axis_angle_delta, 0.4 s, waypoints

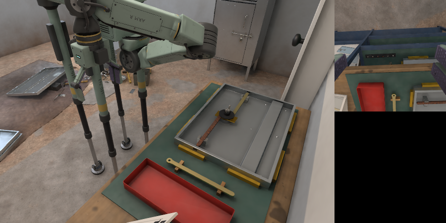R 388 -312 998, 0 0 -100, -3 100 0, 118. Base. Camera 883 -623 1346, -48 63 -61, 79 62 1

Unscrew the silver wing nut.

position: 5.1 5.5 -1.0; rotation: -0.01 0.00 1.00 16.2; gripper: 6.8
base: 0.0 0.0 0.0
